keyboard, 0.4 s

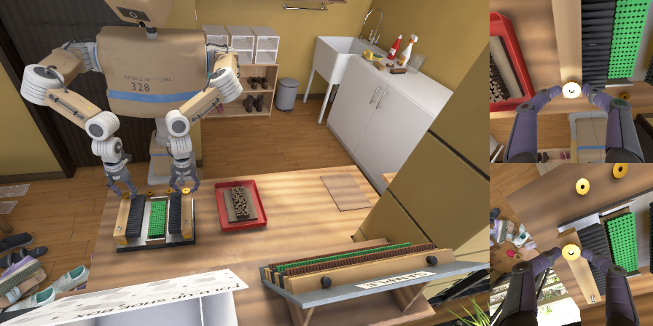R -391 771 619, 0 100 0, 97 0 -24, 30, tips 0 -24 146, 0 22 146. L -169 770 657, 0 100 0, -99 0 -14, 30, tips 0 24 146, 0 -23 147. Base. Camera 1689, 6 68 73, 100 -8 0

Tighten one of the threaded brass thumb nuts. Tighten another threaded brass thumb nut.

R> q51 z3 thumb 0 -1 0 index 0 2 0 L> a1 q51
